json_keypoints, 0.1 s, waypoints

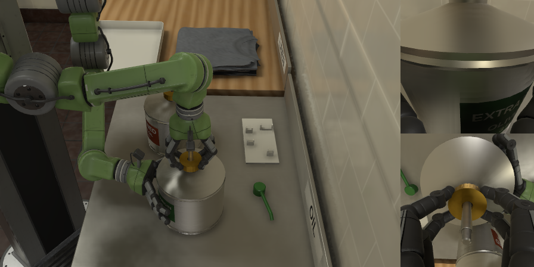R 471 165 190, 0 0 -100, -73 -69 0, 32, tips 20 -23 145, 18 25 145, -18 25 145, -18 -24 145. L 455 156 86, 90 42 -7, 42 -91 0, 126, tips 19 101 127, 18 -102 128, -18 -102 129, -18 102 129. Base. Camera 939 -363 938, -47 56 -68, 77 64 0
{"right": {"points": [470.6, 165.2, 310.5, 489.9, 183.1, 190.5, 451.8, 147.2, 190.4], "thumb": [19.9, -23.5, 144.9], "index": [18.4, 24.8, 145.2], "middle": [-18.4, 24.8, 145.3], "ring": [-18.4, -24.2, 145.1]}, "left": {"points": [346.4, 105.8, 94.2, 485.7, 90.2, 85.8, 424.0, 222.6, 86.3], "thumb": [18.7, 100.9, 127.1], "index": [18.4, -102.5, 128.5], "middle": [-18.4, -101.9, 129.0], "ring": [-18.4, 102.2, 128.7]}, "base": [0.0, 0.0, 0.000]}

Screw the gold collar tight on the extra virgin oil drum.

{"right": {"points": [471.0, 165.8, 310.1, 489.7, 166.4, 190.1, 452.2, 164.8, 190.1], "thumb": [18.6, 14.3, 122.6], "index": [18.4, -30.3, 105.2], "middle": [-18.4, -29.7, 106.3], "ring": [-18.4, 29.3, 106.2]}, "left": {"points": [345.5, 107.2, 94.8, 484.8, 90.8, 85.6, 423.8, 223.6, 86.1], "thumb": [18.6, 100.1, 128.1], "index": [18.4, -102.2, 128.6], "middle": [-18.4, -102.2, 128.8], "ring": [-18.4, 102.5, 128.7]}, "base": [0.2, 0.6, 0.000]}
